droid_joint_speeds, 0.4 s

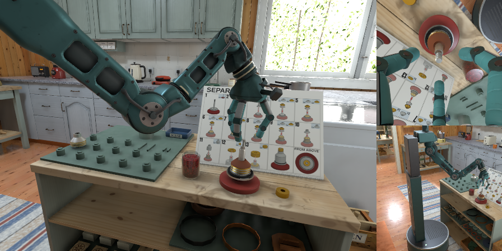R joints 37 40 93 -22 -97 -156, 473 -355 163, 0 0 -100, -33 94 0, 68, tips 0 -42 153, 36 21 153, -37 21 153. Torso joints 628. Base. Camera -102 -421 340, 89 37 -28, 39 -92 3

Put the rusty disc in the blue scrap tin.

[0.00, -0.15, -0.10, 0.01, 0.24, 0.09, 0.54, 0.000, 0.000, 0.000, 0.000, 0.000, 0.000, 0.000, 0.000, 0.000, 0.000, 0.000, 0.000, 0.000]
